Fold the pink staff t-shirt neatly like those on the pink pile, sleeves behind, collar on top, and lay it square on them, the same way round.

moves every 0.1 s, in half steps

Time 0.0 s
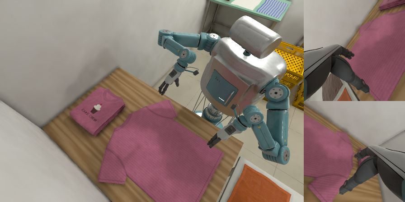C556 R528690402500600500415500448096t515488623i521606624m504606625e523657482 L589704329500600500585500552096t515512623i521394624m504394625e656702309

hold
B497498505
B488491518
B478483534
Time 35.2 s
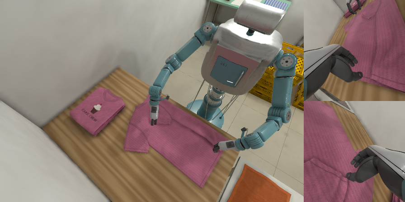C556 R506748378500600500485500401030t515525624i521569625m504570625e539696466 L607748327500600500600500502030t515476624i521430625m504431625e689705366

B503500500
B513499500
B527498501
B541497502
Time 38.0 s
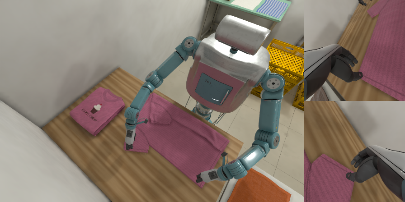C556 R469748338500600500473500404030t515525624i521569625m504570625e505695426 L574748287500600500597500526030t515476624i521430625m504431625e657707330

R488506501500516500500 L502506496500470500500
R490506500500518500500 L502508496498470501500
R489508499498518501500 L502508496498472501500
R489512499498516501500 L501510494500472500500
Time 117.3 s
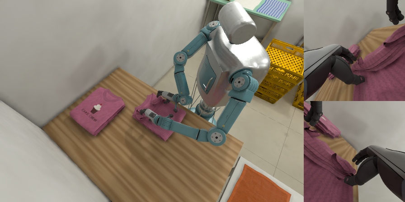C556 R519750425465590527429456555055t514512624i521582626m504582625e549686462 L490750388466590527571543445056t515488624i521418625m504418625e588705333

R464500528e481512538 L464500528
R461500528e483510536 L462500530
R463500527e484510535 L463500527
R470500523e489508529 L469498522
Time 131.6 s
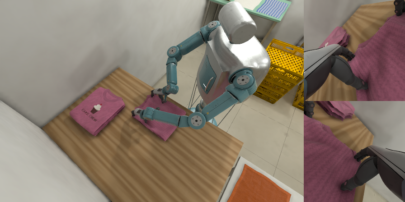C556 R512761433500600500421500561088t515495624i521598625m504598625e543695488 L479761390500600500579500439088t515505624i521402625m504402625e563697353

R500508500
Rt500504501i500497501m500498501 L502508499t500496501i500501500m500501500
Rt500509501i500494501m500496501 L502510499t501489501i500506501m500503500
Rt500514502i500490502m500494501 Lt501481501i499511501m500506500
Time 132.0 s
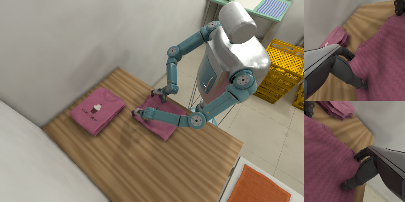C556 R512761433499600500421500561083t515499625i521596626m504597625e543695488 L479761390500600500579500439083t515502625i521405626m504403625e563697353

R502508499t501516501i500489501m500494500 Lt501476501i499514502m500508501
Rt501520500i500487501m500492500 Lt501476499i499513500m500508500
Rt501519499i500487500m500493500 Lt501483499m500506500
Rt501518498i500486499m500492500 Lt501486498i500508499m500506500
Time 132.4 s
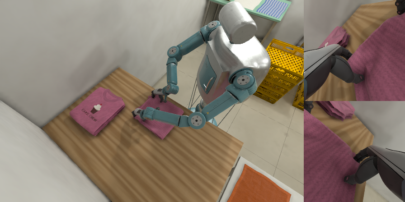C556 R512761433499600500421500561056t516516625i521586626m504588625e543695487 L479761390500600500579500439053t515484625i520419626m504412625e563697353

Rt500511498i500488499m500492500 L502510499t501490498i501508498m500509499
R500508500t500505499i500492499m500495500 L502508499t501492499i501506499m500508500
Rt500496500i500498500m500501500 Lt500502500i500498500m500501500
Rt499487500i500505500m500505500 Lt500512501i500490501m500494501
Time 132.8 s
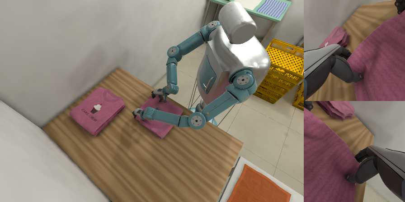C556 R512761433499600500421499561048t516519624i521582626m504583625e543695487 L480761390500600500579500439046t515481624i521422626m504418625e563697352

Rt499485500i500507500m500506501 Lt500515500i500488500m500492500
Rt499486500i500507500m500506501 Lt500515500
Rt500489500i500506500 Lt500513499m500495500
Rt500492499i500505499m500504500 Lt500510500i500499500
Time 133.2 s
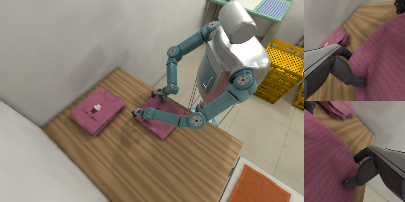C556 R512761433499600500421500561069t515504624i521588626m504588625e543695487 L479761390500600500579500439069t515495624i521411625m504411625e563698353

hold
R501508502t500499500i500501500m500501500 L502510499t501498500i500501500m500500501
Rt500510501i500494501m500497500 Lt501486500i500507500m500504500
Rt501520500i500488501m500493500 Lt501477499i500513500m500507500
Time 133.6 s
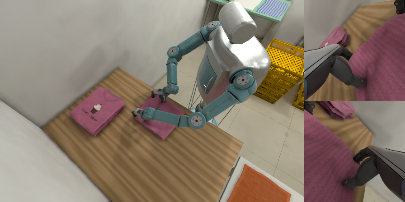C556 R512761433499600500421500561067t515506624i521588626m504588625e543695487 L480761390500600500579500439064t515493624i521415626m504412625e563698353

R500508500t501526498i500484499m500491499 L502510499t502473498i500515499m500509499
Rt501523497i500484498m500491499 Lt502477497i500513498m500510499
R500510500t501516497i500486498m500490499 Lt501486498m500509500
Rt501508498i500491499m500494500 Lt500494499
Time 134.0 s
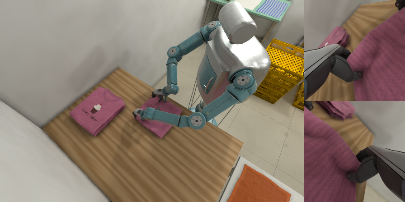C556 R512762433499600500421500561032t516528622i521574624m504575624e543695487 L480762390500600500579500439032t516473623i521428624m504424624e563698353

R501508502t500498501i500498500m500499501 L502510499t500503501i500498501m500500501
Rt499488502i500505501m500505502 Lt500511502i500493502m500495501
Rt499485502i500508501m500506501 L500510497t500514502i500491501m500494501
Rt499486501i500508501m500506501 Lt500515501i500493500m500495501
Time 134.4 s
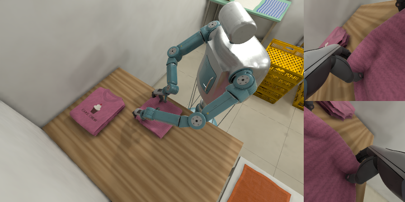C556 R512761433499600500421500561046t516518624i521579625m504579625e543695487 L479761390499600500579501439045t516480624i521421626m504420625e563698353

Rt499488500i500506500m500505500 Lt500514501m500496501
Rt499490500i500504500m500504501 Lt500512500i500499500m500497500
Rm500503501 Lt500510500
Rt500501500i499500500m500501500 Lt500499500i500501500m501500500
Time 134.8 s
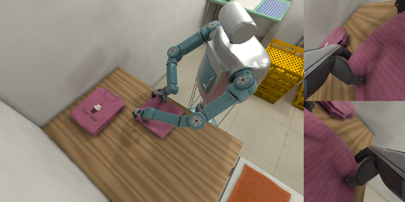C556 R512762433500600499421500561058t515510624i521583625m504582625e543696487 L479761390500600500579500439056t515490624i521419625m504418625e563698353

R502508499t501511500i500495500m500498500 Lt500489500i500505500m500503500
Rt501519498i500489499m500495499 L503510498t501480498i499510499m500506499
Rt502526496i500484498m500492499 Lt502473495i499514498m500508499
Rt502524495i500485498m500492499 Lt502476495i500513498m500508499
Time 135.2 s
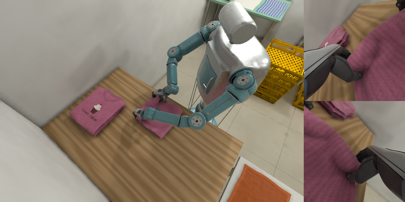C556 R513762432500600499420500561032t516528623i521573624m504576624e543696487 L480762390500600500579500439029t516471622i521429624m504425624e564698352

R500508503t501515497m500493500 L500510500t501487498i500508499m500507500
Rt500508499m500494500 Lt500497500i500504500
R501510502t500502500i500495499m500496500 L502510499t500501501i500502500
R501510502i500495500
Rt499501500i500496500m500497500 L503510498t500504501i500501500m500501500
R503508500t500506499i499493499m500496500 Lt499507502i500498501m500499501
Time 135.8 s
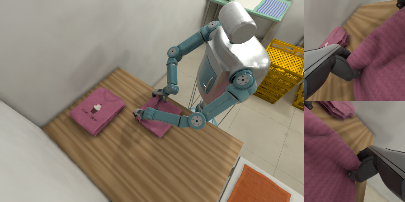C556 R512762432499600499421500561025t516531622i521571625m504572624e543696487 L480762390499600500579501439023t516468622i521431625m504429624e564698352

Rt500512497i499489498m500493499 Lt500502501i500501500
L503512498t500497500i500504499m500501500
Rt500510498i500491498 Lt500496500i500505499m500502500
Rt501515496i500488497m500494499 Lt501491498i500508498m500504499
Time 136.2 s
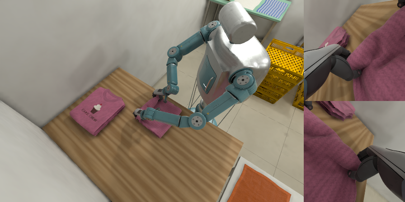C556 R513761432499600499421500561021t516533622i521568625m504569624e543696487 L480762390499600500579501439023t516468623i521431625m504429625e564698352

Rm500493499 L502512496t502484495i499513497m500507498
Rt501516494i499487496m500493498 Lt502482494i499513496m500507498
R501510502t501516494i499487496m500493498 Li500512497m500506499
Rt501516494 Li500512497
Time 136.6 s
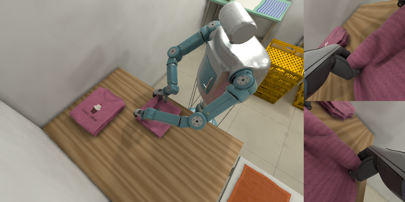C556 R513761432499600499421500561015t516536622i521565624m504566624e543696487 L480762390499600500579501439014t516464622i521435624m504434624e564698352

Rt501515495 Lt502485495m500505499
R501508502 L503510498i499513497
Ri500488497m500494499 Lt502484494i499513496
R501510502t501515495 Lt502484494m500505499
Ri500488497 Lt502483494m500506499
R503510500t502516494i499487496m501494498 L502512496i500513496
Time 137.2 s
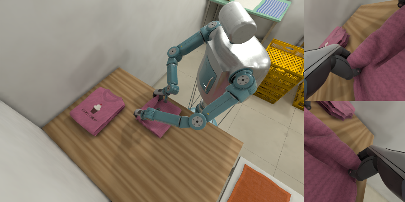C556 R513761432499600499421500561014t516536622i521564624m504565624e543696487 L480762390499600500579501439013t516463622i521436625m504435624e564698352

Li500514496
hold
R500508500m500494498
Lt502483494m501506498
R501510502
R501510502 Lm500506498
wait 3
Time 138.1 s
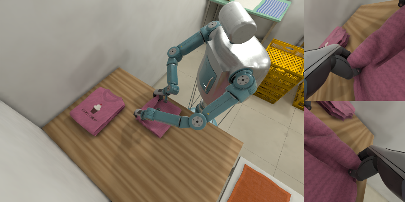C556 R513761432499600499421500561013t516537622i521564624m504565624e543696487 L480762390499600501579501439013t516463623i522436625m504435625e564698352

R501506502502500499500 L502506499
R501500502503500500500 L502502499500500500500t502482493i499515495
R500494503 L500496497501500502500
R500488503504500502500 L500488497502500503500
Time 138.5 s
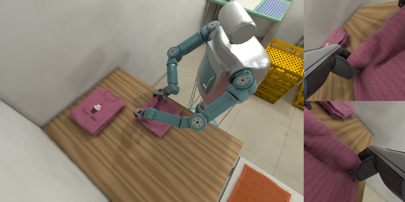C556 R513760432499600501420499561013t516537622i520564624m504565624e543696487 L480760390499600501579502439012t516463623i522436625m504436624e565698351

R498480504505502503500m500494498 L499480498502500503500
R498474501504502505500 L498476501504500505500
R498472501504500505500 L498472501504500505500m500506498
R498474501504500505500 L499472498504500505500
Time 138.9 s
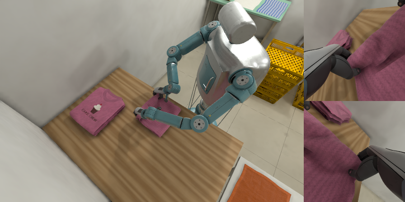C556 R513755433496600504421494561012t516537622i520563624m504565624e542694486 L480755390496600503579505439011t516463623i522437625m504437624e566697348

R498474501504500505500 L497472500504500505500
R498474501504500505500t502516494 L498474501504500505500
R500476503504500505500 L498476501504500505500
R500480503505500503500m500494498 L498480501
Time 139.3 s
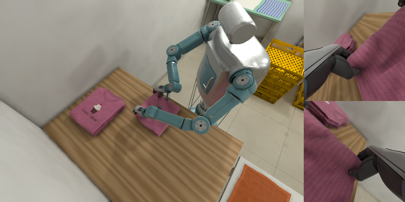C556 R512750433492599506421490561012t515537622i520563624m504565624e541692486 L480750390492600506579510439011t516463623i522437625m504437624e567696345

R498486501 L500486500502500503500
R498490501501500502500 L499490498
R500494500i500488496 L499496498
hold
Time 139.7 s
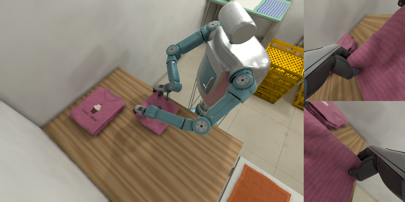C556 R512748433491599508421488560012t515537622i521563624m504565624e541691486 L479748390491599507579511439011t516463623i522437625m504437624e567696344

hold
L500500500
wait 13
R498492501502500503500 L498492501502500503500
R497484502505500506500 L497484502505500506500
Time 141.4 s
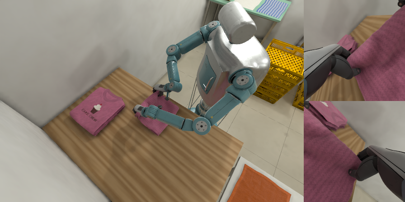C556 R512747433490599509421487560012t515537622i521563624m504565624e541691486 L479747390490599508579513439011t516463623i522437625m504437624e567696344

R495474504506500508500e492480493 L495474504506500508500
R494466505509500511500e487466490 L494466505509500511500
R492458506511500514500e481442482 L489458506511500514500
R492454506512500516500e479426476 L489454506512500516500
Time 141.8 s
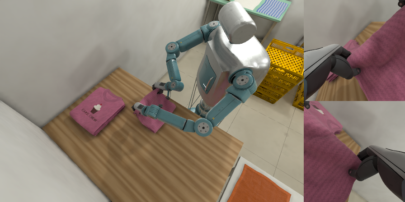C556 R510739435481597515423476559012t515537622i521563624m504565624e538683483 L477739392482597514577523441011t516463623i522437625m504437624e569696342

R491450507512502516500e483422475 L489450506512500516500
R491450507512502516500m501493498e489426473 L492452506512500516500
R491450507512500516500e495430474 L492452506514500517500
R492452506514500515500e500434474 L492452506514500517500
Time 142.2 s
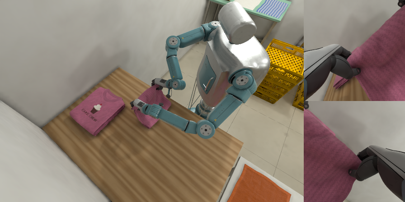C556 R508728437470592524427462556012t515537622i521563624m505565625e535668478 L475729393470593523574538444011t516463623i522437625m504437624e571696339

R491450507512500516500t502516494e503438478 L492450506512498516500
R492450509511500514500e506442478 L494450505511498514500
R491452507511498514500i499487496e506446482 L494452505510498515500
R491452507511498514500e509446483 L494452505510498515500
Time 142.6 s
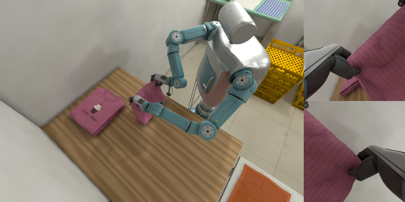C556 R505718439460586531431450552012t516538622i521563625m505565625e536655473 L473718395460587529569550448011t516463623i522437625m504437624e573695338

R491452507511498514500e510450484 L494452505511498514500
R491452507511498514500t502516494e512454486 L494452505511498514500
R492456506510498513500e511460489 L495458504511498514500
R492462506509498511500e509466493 L497464502509498511500
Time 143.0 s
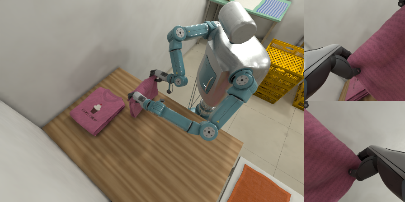C556 R503708440451580536436440547012t516538622i521563625m505565625e539645470 L472708396451580535565560453011t516462623i522437625m504437624e574695337

R495472504507498509500e510474490 L497470502506498508500
R497480502505498506500e507484492 L497478502505498506500
R498488501e503490498
Lt502482493
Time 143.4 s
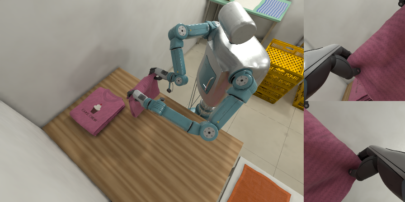C556 R502704441448577538437436544012t516538622i520563625m505565625e540641469 L471705396448577537563563455011t516462623i522437625m504437624e574696337

hold
hold
hold
hold
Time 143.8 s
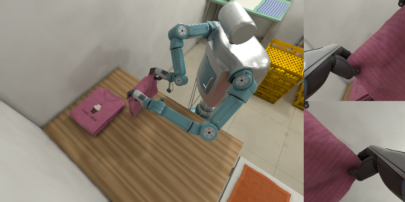C556 R502704441448577538437436544012t516538622i520563625m505565625e540641469 L471705396448577537563563455011t516462623i522437625m504437625e574696337

hold
hold
hold
hold
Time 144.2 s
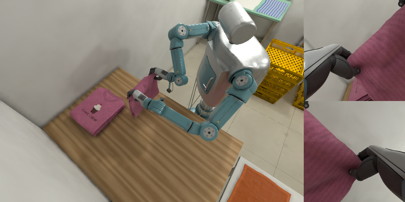C556 R502704441448577538437436544012t516538622i520563625m505565625e540641469 L471705396448577537563563455011t516462623i522437625m504437625e574696337

hold
hold
hold
hold
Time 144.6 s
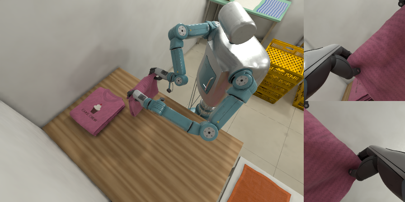C556 R502704441448577538437436544012t516538622i520563625m505565625e540641469 L471705396448577537563563455011t516462623i522437625m504437625e574696337

hold
hold
hold
hold
